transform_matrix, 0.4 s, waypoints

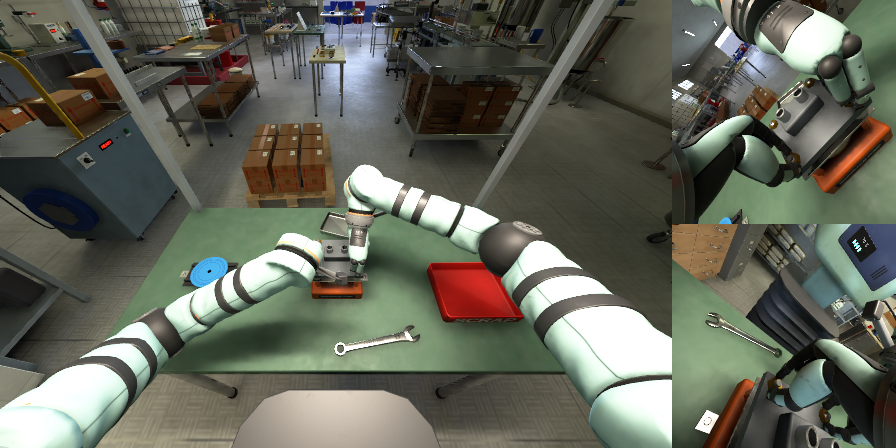R 420 -54 121, 0 0 -100, -98 21 0, 7, tips 13 26 104, 14 53 105, 6 37 53. L 418 50 121, 0 1 -100, -100 4 0, 7, tips 14 -26 104, 13 -54 106, 6 -38 53. Base. Head 0 42. Camera 118 0 599, 69 0 -73, 0 -100 0
right matrix: -0.212 -0.977 0.001 0.420 -0.977 0.212 -0.004 -0.054 0.004 -0.002 -1.000 0.121; gripper: 0.007; thumb: 0.013 0.026 0.104; index: 0.014 0.053 0.105; middle: 0.006 0.037 0.053
left matrix: -0.039 -0.999 0.001 0.418 -0.999 0.039 0.005 0.050 -0.005 -0.001 -1.000 0.121; gripper: 0.007; thumb: 0.014 -0.026 0.104; index: 0.013 -0.054 0.106; middle: 0.006 -0.038 0.053
base: 0.000 0.000 0.000
head: 0.001 0.733

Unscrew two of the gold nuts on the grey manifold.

right matrix: -0.842 -0.539 -0.005 0.418 -0.539 0.842 -0.008 -0.054 0.009 -0.004 -1.000 0.123; gripper: 0.010; thumb: 0.013 0.023 0.104; index: 0.014 0.055 0.105; middle: 0.006 0.036 0.053
left matrix: -0.739 -0.674 -0.001 0.419 -0.674 0.739 0.005 0.052 -0.002 0.004 -1.000 0.123; gripper: 0.012; thumb: 0.014 -0.023 0.104; index: 0.013 -0.057 0.105; middle: 0.006 -0.037 0.053
